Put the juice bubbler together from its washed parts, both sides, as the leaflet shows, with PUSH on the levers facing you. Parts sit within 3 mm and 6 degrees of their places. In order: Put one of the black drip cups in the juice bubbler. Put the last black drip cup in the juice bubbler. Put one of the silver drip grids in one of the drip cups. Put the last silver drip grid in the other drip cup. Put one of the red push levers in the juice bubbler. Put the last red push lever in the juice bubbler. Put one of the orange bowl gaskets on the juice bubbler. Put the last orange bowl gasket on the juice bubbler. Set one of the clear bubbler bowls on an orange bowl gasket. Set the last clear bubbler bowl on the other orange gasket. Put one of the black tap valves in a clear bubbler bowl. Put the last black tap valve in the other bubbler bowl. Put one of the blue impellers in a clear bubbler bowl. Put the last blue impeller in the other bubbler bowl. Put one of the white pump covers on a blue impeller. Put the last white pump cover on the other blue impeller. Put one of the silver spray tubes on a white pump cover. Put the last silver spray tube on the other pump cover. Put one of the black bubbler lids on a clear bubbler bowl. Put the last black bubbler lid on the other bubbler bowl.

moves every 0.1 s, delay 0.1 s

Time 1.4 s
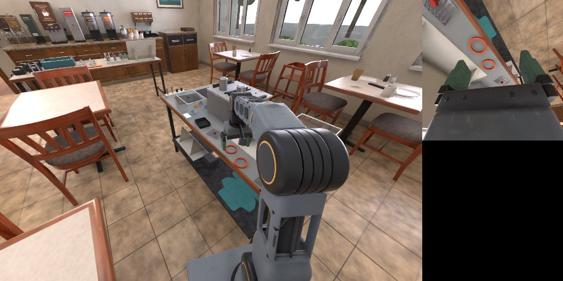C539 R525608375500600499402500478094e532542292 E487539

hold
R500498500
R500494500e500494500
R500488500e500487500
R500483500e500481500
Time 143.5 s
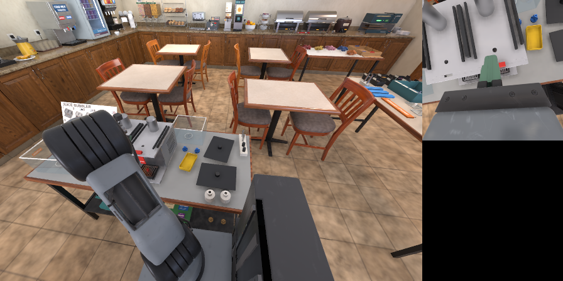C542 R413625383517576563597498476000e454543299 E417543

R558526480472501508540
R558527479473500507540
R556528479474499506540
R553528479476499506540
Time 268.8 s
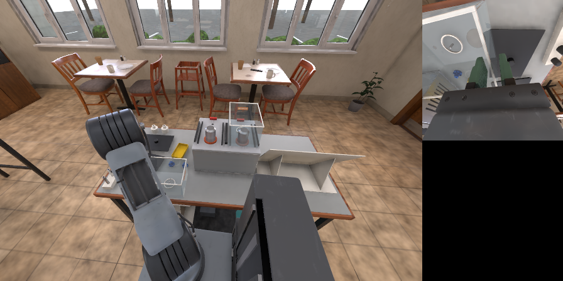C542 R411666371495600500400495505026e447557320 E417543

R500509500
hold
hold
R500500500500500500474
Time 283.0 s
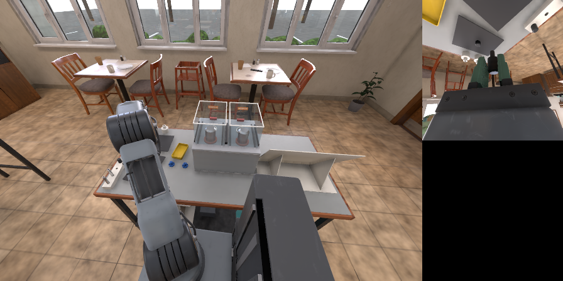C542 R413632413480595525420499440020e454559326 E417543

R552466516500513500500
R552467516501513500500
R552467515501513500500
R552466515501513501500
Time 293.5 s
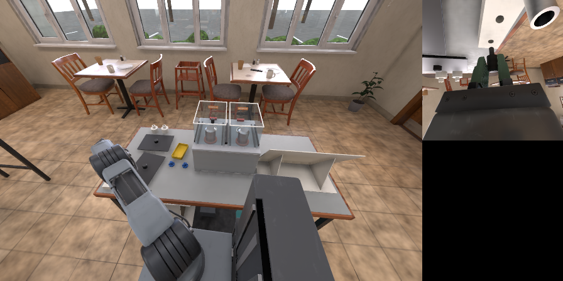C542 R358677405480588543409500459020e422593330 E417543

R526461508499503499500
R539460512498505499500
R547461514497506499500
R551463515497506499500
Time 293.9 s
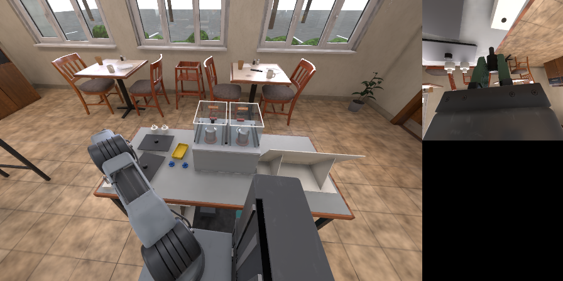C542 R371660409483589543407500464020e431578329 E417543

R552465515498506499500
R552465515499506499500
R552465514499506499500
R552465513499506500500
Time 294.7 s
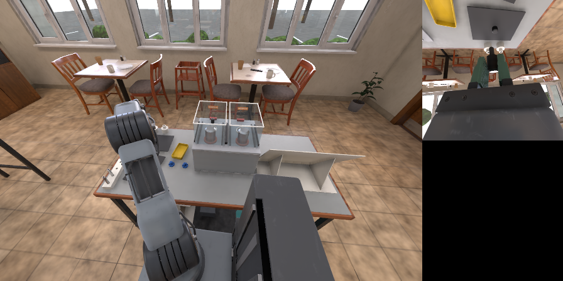C542 R418628421491590542402499481020e454558325 E417543

R552466510500506500500
R553466510501506500500
R554467509501506500500
R555468509501506500500
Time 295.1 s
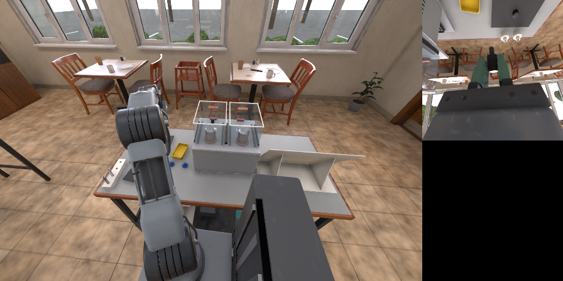C542 R438615425494590543401499489020e464553322 E417543

R555470509501506500500
R556471509501506500500
R557472509502506499500
R558474509502506499500
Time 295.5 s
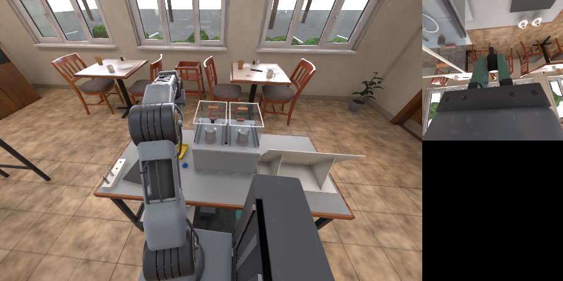C542 R463602429498589545400499497020e472552322 E417543

R559478508502506500500
R561483507502506500500
R563489505501506500500
R563493503501506499500
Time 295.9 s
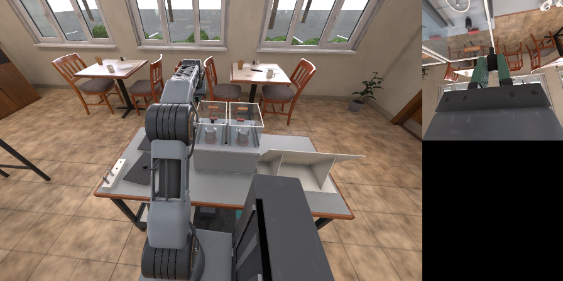C542 R489593432502588547400499506020e481554324 E417543

R564499502501505499500
R563504502502505500500
R563510502501505500500
R562516502501505499500
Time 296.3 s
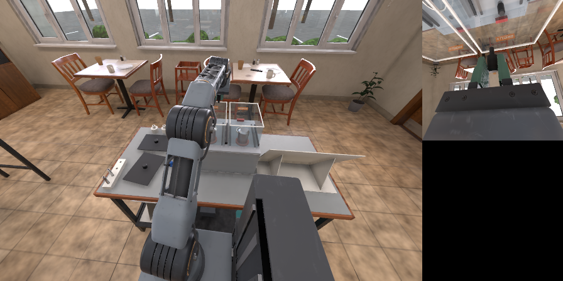C542 R520594433506587548401499515020e492559328 E417543

R559524504501505500500
R554532507500507500500
R540543512499508500500
R526552517499509500500
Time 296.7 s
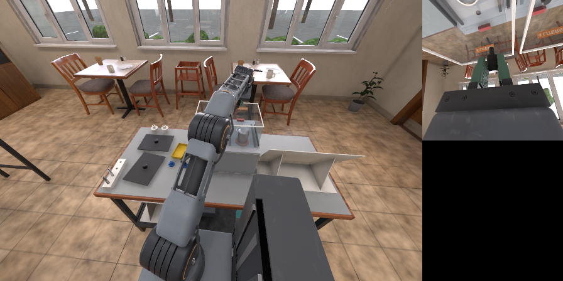C542 R541605435510587548403498523020e502572336 E417543

R512554517499508499500
R503551515499507499500
R497539510500505500500
R497528505
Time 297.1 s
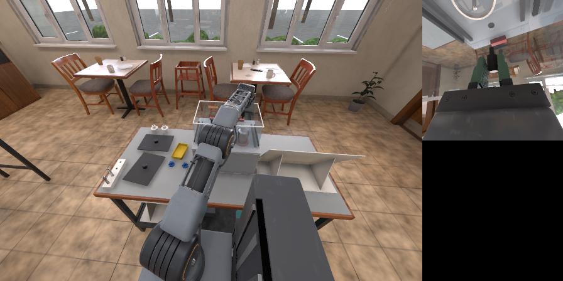C542 R546627442515588545406499533020e504584342 E417543

R498514502
hold
hold
hold
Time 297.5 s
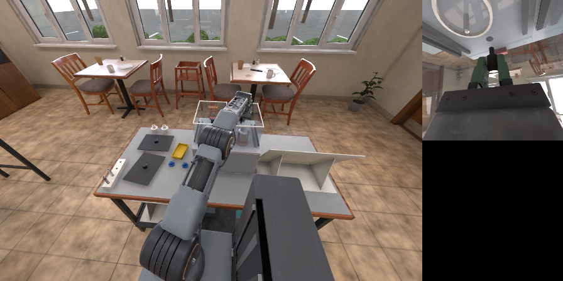C542 R545633443515588545406499534020e504585342 E417543

hold
hold
R500501499499500500500
R500503498
R500508499499501500500
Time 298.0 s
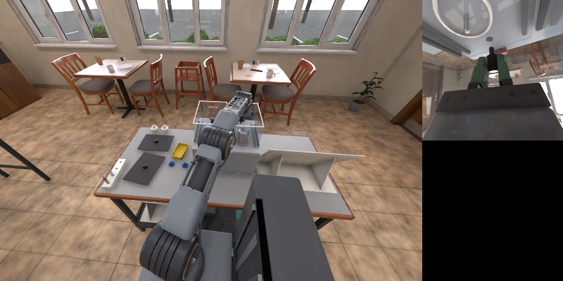C542 R545633442515588544406499534020e504585342 E417543

R500513500
R500515500
R500513500
R500507499
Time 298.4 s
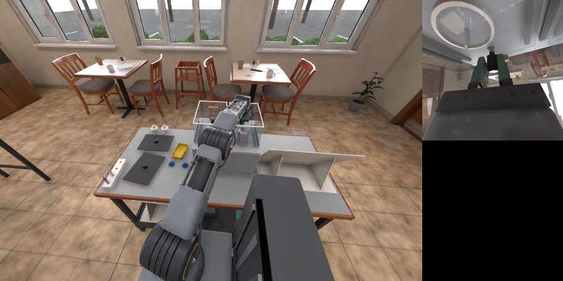C542 R545639442516589543406499535020e504586343 E417543

hold
hold
R500500500500500500511
hold
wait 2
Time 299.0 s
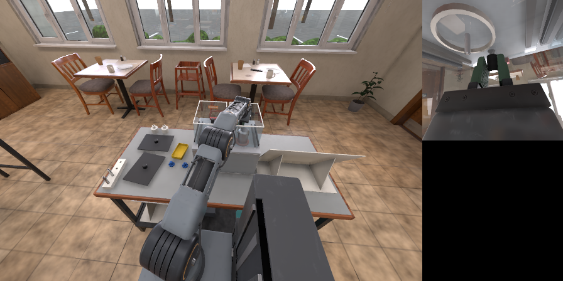C542 R545639442516589544406499535023e504586343 E417543

hold
hold
R500498500
R500487500
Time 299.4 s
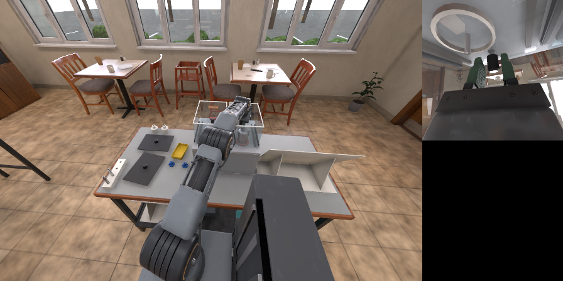C542 R545639442516589544406499535031e504586343 E417543

R500474500500499500503
R501466497500498500500
R503462492499496500500
R501453483498492500500
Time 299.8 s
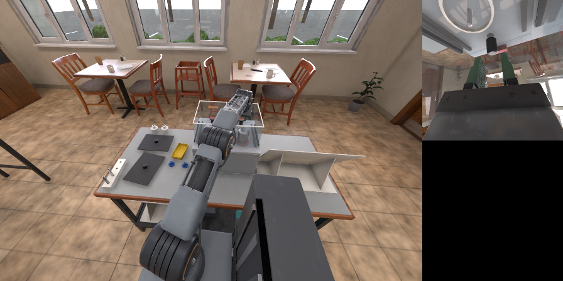C542 R546626441514589544405500532034e505583341 E417543

R494446477497488501500
R478447476495486501500
R460456480493485501500
R446467484492486501500
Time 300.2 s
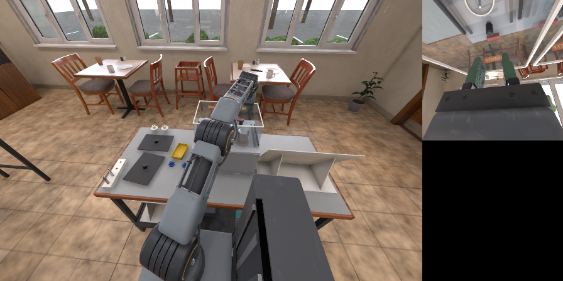C542 R534602431504592539401500510034e501570334 E417543

R440478486491487501500
R437488487491487501500
R435495487492486500500
R434500487492486499500
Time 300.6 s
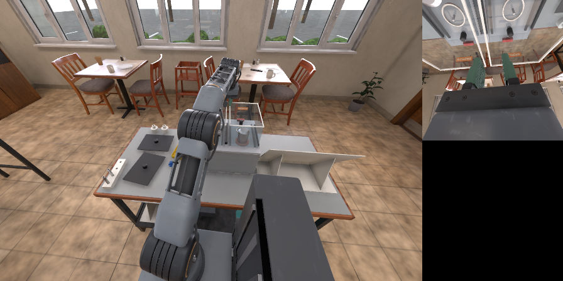C542 R511597426498596529400500493034e490560330 E417543

R434503487492487499500
R435504487492487499500
R436506486492486499500
R438513485492486499500
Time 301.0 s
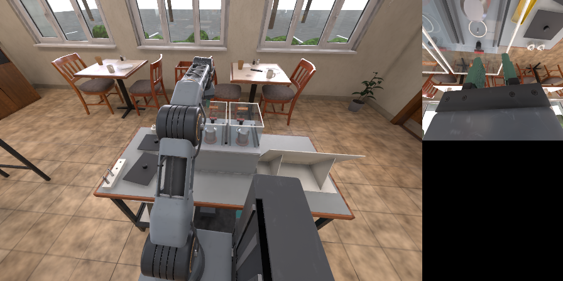C542 R483599420495598517404500473034e479556327 E417543

R441522485492486498500
R451536485492487497500
R462549486493488497500
R474558487494490497500
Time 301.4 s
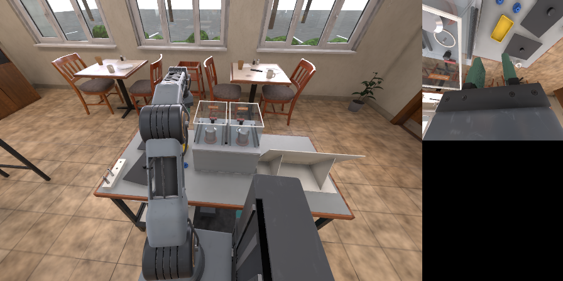C542 R461614413497600505411500455034e471556327 E417543

R482561488494491497500
R489562489495491497500
R494562490496491498500
R498563490496491498500
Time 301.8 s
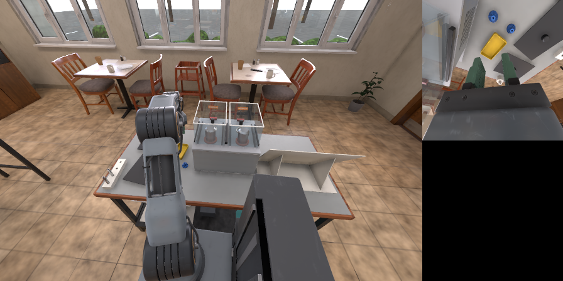C542 R456641408502600497418500443034e467560331 E417543

R502563491496491497500
R504563491497491497500
R505561493498492498500
R505557494498494499500
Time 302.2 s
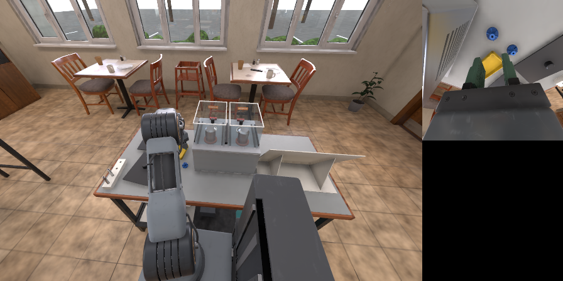C542 R458671404506599492427499432034e465570339 E417543

R504550497499496499500
R502536499
R501523499
R500511500
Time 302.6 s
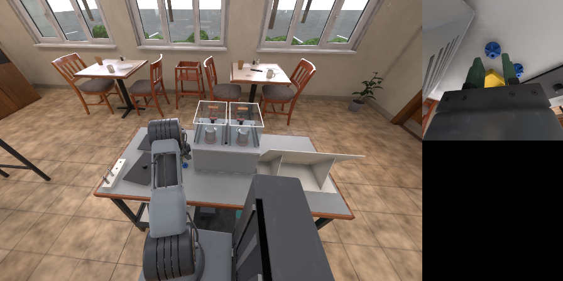C542 R458685403507599492429499430034e465579345 E417543

hold
R500500500500499500500
hold
hold
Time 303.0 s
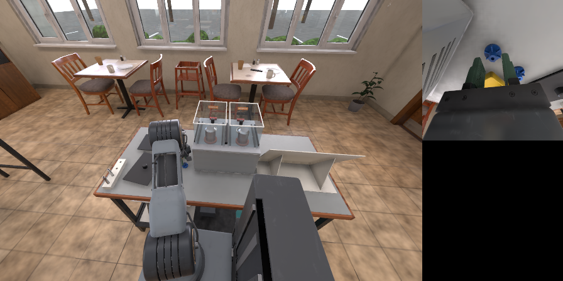C542 R458686403507599492429499429034e465579345 E417543

R500506500
R500512499500501500500
R501514499
R500511500
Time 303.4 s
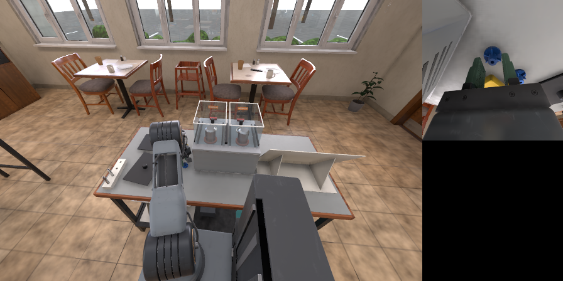C542 R459690403507599491429499430034e465582346 E417543

R500506500
hold
hold
R500499501500500500466
hold
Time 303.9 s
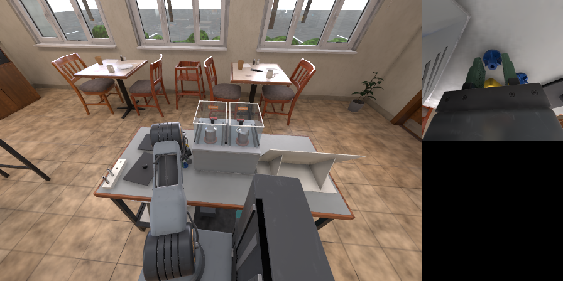C542 R458691403507599491429499430034e465583347 E417543

R500500500
hold
hold
hold
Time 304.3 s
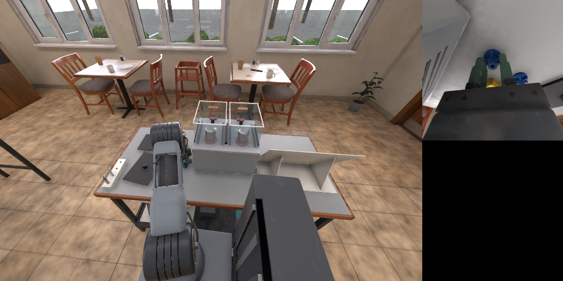C542 R459691403507599491429499430017e465583347 E417543

hold
hold
R500499500
R500494500
R500489500
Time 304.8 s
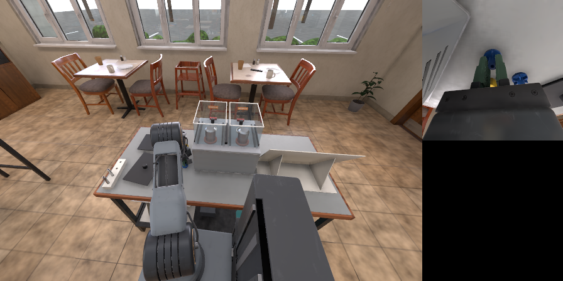C542 R459690403507599491429499430014e465582346 E417543

R500488500
R500491500
R500495500
R500498499
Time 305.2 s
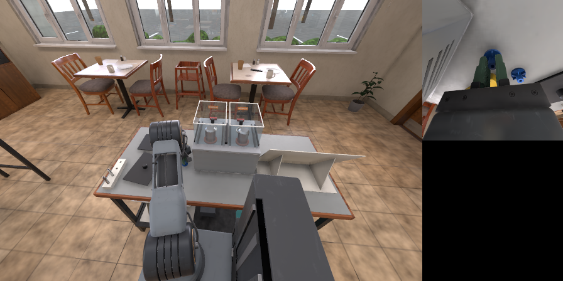C542 R459686403507599492429499430014e465580345 E417543

hold
hold
R496488491500493500500
R493475480500485500500
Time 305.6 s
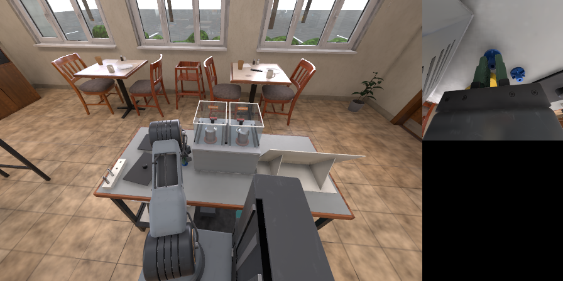C543 R458685402507599492431499427014e464578344 E417543

R496465464500476499500
R501464451500469499500
R502464445499465500500
R502464444499465500500
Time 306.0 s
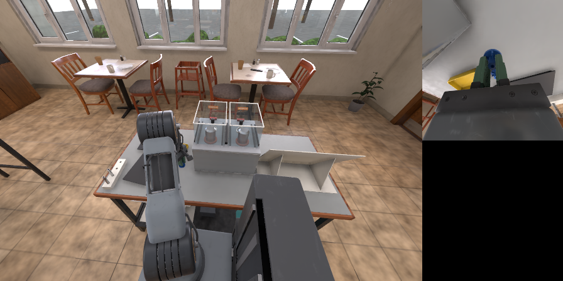C542 R457671386510599496462500408014e464558328 E417543

R503466446499465500500
R504469448499467500500
R503476457499473500500
R502484469499481500500
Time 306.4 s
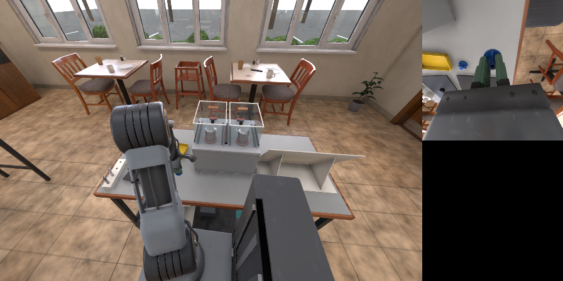C542 R459656362510599502515500401014e467543306 E417543

R501492484499490500500
R501497495
hold
hold
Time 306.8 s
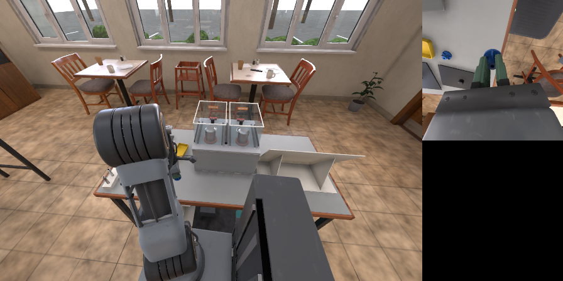C542 R459654357510599501523499403014e468541301 E417543

hold
B497500500
B491500500
B483500500
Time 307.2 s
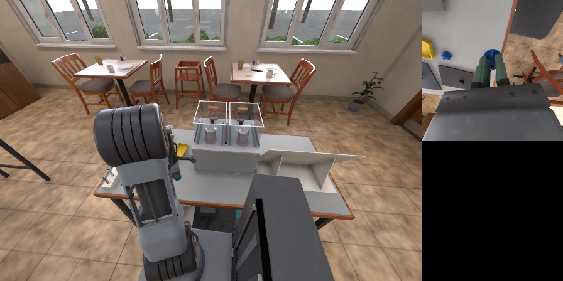C542 R459654357510599501523499403014e469541301 E417543

B476500501
B470500501
B464500501
B458500501
